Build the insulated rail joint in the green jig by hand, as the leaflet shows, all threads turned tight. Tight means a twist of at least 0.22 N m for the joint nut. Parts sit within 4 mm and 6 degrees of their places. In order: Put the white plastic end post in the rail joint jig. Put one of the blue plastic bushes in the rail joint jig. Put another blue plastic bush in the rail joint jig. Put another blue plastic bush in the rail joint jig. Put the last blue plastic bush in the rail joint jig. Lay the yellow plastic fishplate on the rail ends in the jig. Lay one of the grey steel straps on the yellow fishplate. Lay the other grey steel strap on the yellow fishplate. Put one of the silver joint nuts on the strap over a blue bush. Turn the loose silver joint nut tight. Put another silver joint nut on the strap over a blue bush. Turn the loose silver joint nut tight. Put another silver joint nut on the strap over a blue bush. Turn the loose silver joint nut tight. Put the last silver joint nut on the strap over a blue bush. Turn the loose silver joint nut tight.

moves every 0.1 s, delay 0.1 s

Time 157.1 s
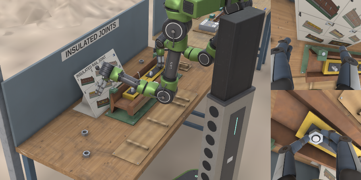C533 R543825837500600499512499401028t500477643i512521645m488522645e610769762 L455806741471588537543477587126t500575645i512426646m488427647e542776673

R500498499501527500500
R500498499501526500500
R500498499501526501500i500471486m500466484
R499499500501527500500
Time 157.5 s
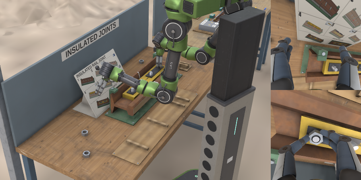C533 R544825837500600500479500402028t500477643i512519645m488523646e606768764 L455806741471588537543477587126t500575645i512426646m488427647e542776673

R498499500501527500500
R498499500501528500500
R497499500501528500500i500472487m500463483
R496498501501528501500t500537479i500472486m500464484
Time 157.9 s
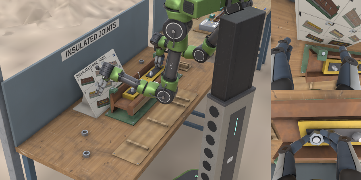C533 R545825836500600500452500412029t500476643i512518645m488526646e603765766 L455806741471588537543477587126t500575645i512426646m488427647e542776673

R493498503501527501500t500533481i500485492
R493498504501525501500t500531482i500493497
R492498505502517500500t500532481i500497501m500459483
R492498505502510500500
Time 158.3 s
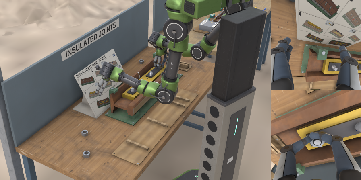C533 R546825835500600499427499431011t500483641i512494634m488528646e599763769 L455806741471588537543477587126t500575645i512426646m488427647e542776673

hold
hold
hold
R497498502t500518493m500477494
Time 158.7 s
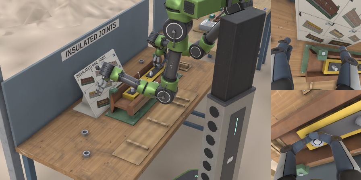C533 R545825835500600500422500438010t500483641i512492634m488528647e598762770 L455806741471588537543477587126t500575645i512426646m488427647e542776673

R501499499501499500500t500499500i500500501m500499500
R502498498t500499500i500502500m500501500
R501496498t500498499i500503500m500502499
R501493499t500498500i500505501m500503500
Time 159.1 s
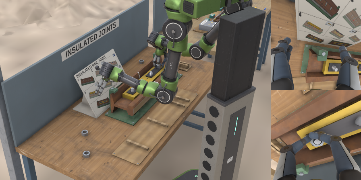C533 R545825835500600500422500437013t500481642i512492634m488530648e599763770 L454806741471588537543477587126t500575645i512426646m488427647e542776673

R501489499t500491501i500517506m500507500
R502487498t500486503i500530510m500505500
R502486499500499500500t500488503i500530509m500501499
R500489500500491500500t500495502i500522506m500498499
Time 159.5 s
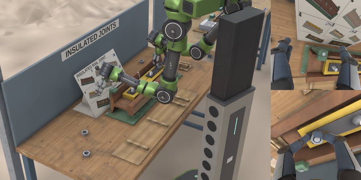C533 R545822835500600501422501437033t500472643i512508640m488535647e599763769 L454806741471588537543477587126t500575645i512426646m488427647e542776673

R499493502500482500500i500512503
R498497502500476500500i500507502
R498498502500475500500m500499500
R498499502500475500500
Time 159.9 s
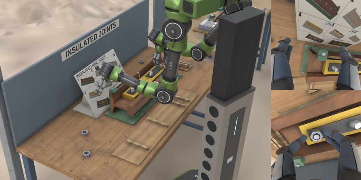C533 R545819835500600500434500425048t500467645i512530646m488533646e601764768 L454806741472588537543477587126t500575645i512426646m488427647e542776673

R498500502500474501500
R498500502500474501500i500501500
R499501502500476501500
R499500501501484500500
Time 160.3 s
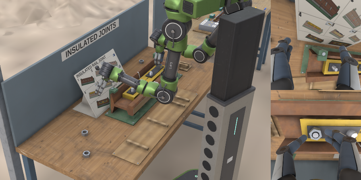C533 R544819836500600500462500408049t500467645i512532647m488533646e604766765 L455806741472588537543477587126t500575645i512426646m488427647e542776673

R500500500501492500500
R501499500
R501499500
hold
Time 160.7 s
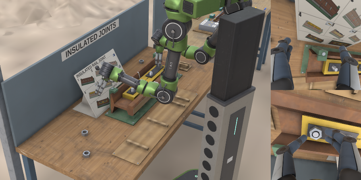C533 R543819837500600501476501403049t500467645i512532647m488533646e606767764 L455806741472588537543477587126t500575645i512426646m488427647e542776673

R501500499i500499500
R501505499m500499500
R501510499
R501514500
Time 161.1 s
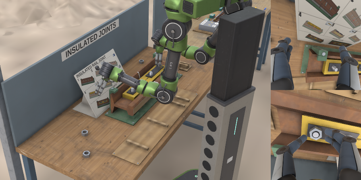C533 R543820837500600501475501403048t500467645i512532647m488533646e606767764 L455806741471588537543477587126t500575645i512426646m488427647e542776673

R501513500
R501509500
hold
hold
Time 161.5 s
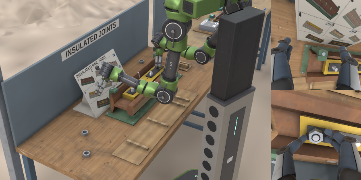C533 R543824837500600501475501403048t500467645i512532647m488532646e606767764 L454806741472588537543477587126t500575645i512426646m488427647e542776673

Rt500503500i500496500m500496500
Rt500504500i500495500m500495500
Rt500504500i500495500
Rt500504500i500495500m500495500
Rt500504500i500495500m500495500
